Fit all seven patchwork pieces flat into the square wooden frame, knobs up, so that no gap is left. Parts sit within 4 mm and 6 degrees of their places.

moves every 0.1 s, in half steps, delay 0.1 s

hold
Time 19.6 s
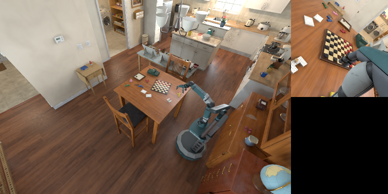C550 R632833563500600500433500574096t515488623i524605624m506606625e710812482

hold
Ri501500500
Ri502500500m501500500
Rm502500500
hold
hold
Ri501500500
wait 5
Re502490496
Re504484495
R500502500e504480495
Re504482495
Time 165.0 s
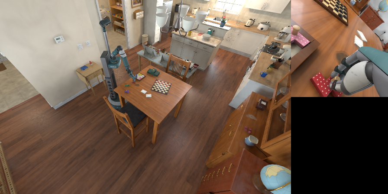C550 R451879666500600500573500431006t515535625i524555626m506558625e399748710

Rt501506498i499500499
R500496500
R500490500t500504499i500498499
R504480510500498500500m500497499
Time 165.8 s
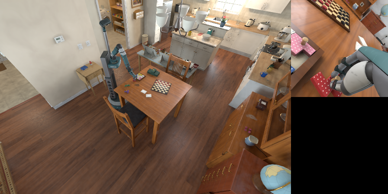C550 R453872673500600500577500436005t515537624i524556625m507557625e397743715

R539472601502478499500t500505499m499497499
R541478605502476499500
R541484605502476499500
R537494599502478499500
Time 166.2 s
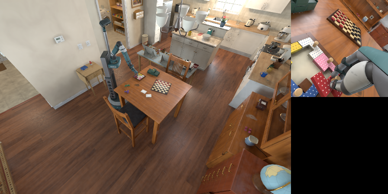C550 R461867693501600500586499449004t515537625i524556625m506557625e396738726

R534504587502480499500
R528508570502484499500
R520508549503490501500
R510506531503494501500
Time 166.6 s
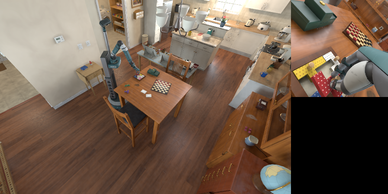C550 R467867709501600501592499460004t515537625i524556625m506557626e399738732

hold
hold
hold
hold
R500508500499498498500
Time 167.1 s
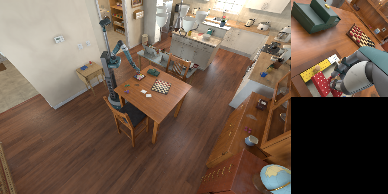C550 R468868711501600501592500462004t515537625i524556625m506557626e400738734

R498518501
R498524501498498497500
R498524501
R498518501
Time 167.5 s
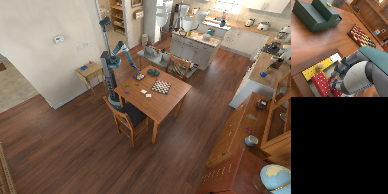C550 R468871712502600500593498463004t515537625i524556625m506557626e402740733

R500512500
R500510500
R500512500
R500514500
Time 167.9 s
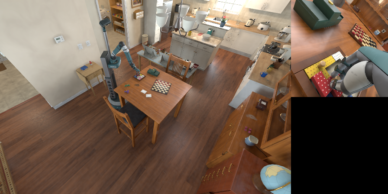C550 R468874712503600500593498463004t515537625i524556625m506557626e405742732

R500514500m500496498
R500510500
R501506502
R501504502
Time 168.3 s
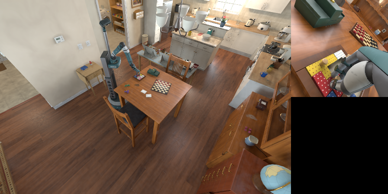C550 R468877712503600500593498463004t515537625i524556625m506557625e407743731

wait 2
Rt500504499m500498499
Rt500501500i500499500m500499500
Rt500499500i500501500m500501500
Rt500497500i500503500m500503500
Rt500495500i500506500m500505500
Rt500491500i500509500m500509500
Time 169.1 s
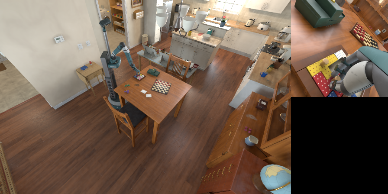C550 R468877712503600500593498463008t515535625i524558625m506559625e407744731

Rt500494499i500506500m500506500
Rm500503500
Rt500499500
hold
hold
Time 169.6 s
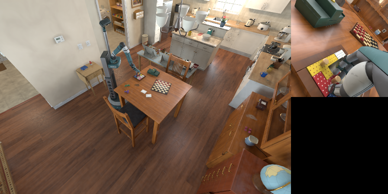C550 R468877712503600500593498463022t515528625i524565625m506566625e407744731

hold
R500492500t500499500i500502500m500501500
R499482498
R492470488500502500500
R481462474500506500500
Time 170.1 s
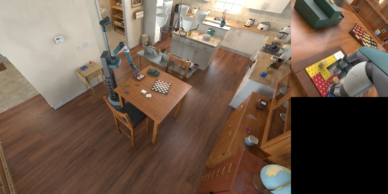C550 R468875712503600500593498463024t515527625i524566625m506566625e406743731

R468462449500514500500
R454468425500520500500
R445478410501524502500
R439488404499526503500
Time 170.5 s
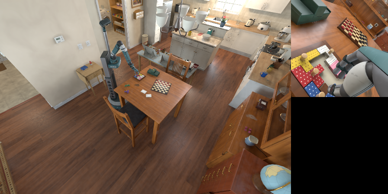C550 R460868700503600500588497453024t515527625i524567625m506566625e398738730

R436494401499528503500
R435500399501528502500
R436502396500528500500
R436504396498528501500
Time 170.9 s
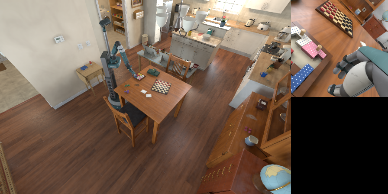C550 R448867681502600500577499436024t515527625i524567625m506566625e391736723

R434508397499526503500
R433510398499526503500
R434514397498526501500
R434518400500524500500
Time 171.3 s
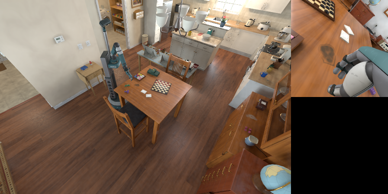C550 R435868661501600500563500423024t515527625i524567625m506566625e387738715

R440524410501522502500
R448528422500518500500
R462524444498512501500
R475516464498508501500
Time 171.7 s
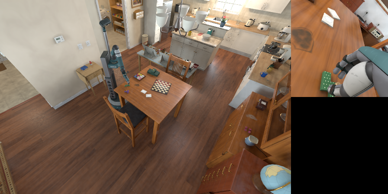C550 R424873644500600501551500414024t515527625i524567625m506566625e384743705

R486508483
hold
hold
hold
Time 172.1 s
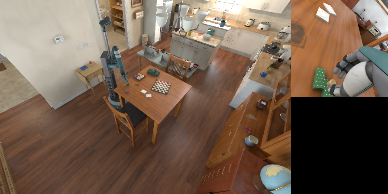C550 R422875641500600500549500413024t515527625i524567625m506566625e383745701

R499510498t500501500
R499518498t500506499i499499500m500498499
R499522498t500502500i500498500m500498500
R498522501t500504499i500499500
R498514501t500503500i500497500m500497500
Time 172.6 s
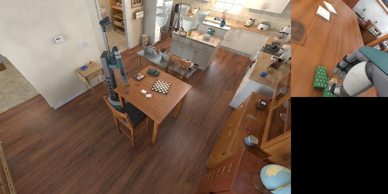C550 R422877641500600500549500413020t515530624i524566625m506565625e384747700

Rt500504500i500496500m500496500
Rm500495500
Rt500503500i500496500m500496500
Rt500504500i500496500m500495500
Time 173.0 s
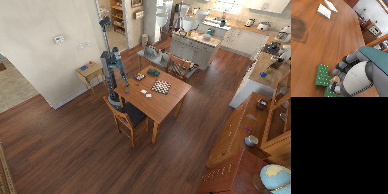C550 R422879641500600500549500413013t515534624i524562625m506561625e385748699

Ri500496500m500495500
Rt500504500i500496500m500495500
Rt500501500i499500500m500500499
R501494502500498500500t500505498i499499499m500499499
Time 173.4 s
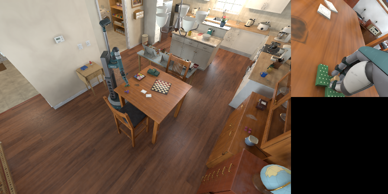C550 R422879641500600500549500413006t515536625i524558625m506556626e385748699

R505486504498494504500
R515478516493476512500t500505498i500497499m500498499
R528472529490458521500t500504499
R540472543489442531500m500497499
